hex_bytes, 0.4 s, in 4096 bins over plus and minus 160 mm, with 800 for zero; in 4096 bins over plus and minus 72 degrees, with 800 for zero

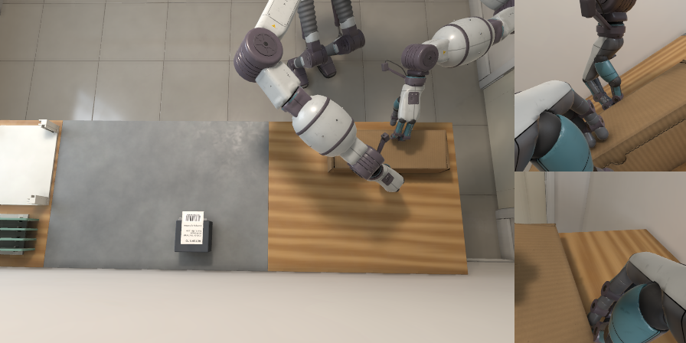R 429 1173 213, 12 96 27, 76 9 -65, 0, tips 21 50 152, 34 63 154, 9 63 154. L 473 1135 377, 0 95 -32, 1 32 95, 40, tips 22 -28 153, 33 -88 154, 9 -87 154. Base. Camera 1234, -2 98 19, 100 2 0

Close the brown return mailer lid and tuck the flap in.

800800800800800800FFF80080080080080080080080080080383D8A67C67FE801B10800800800800800800800800800800800800
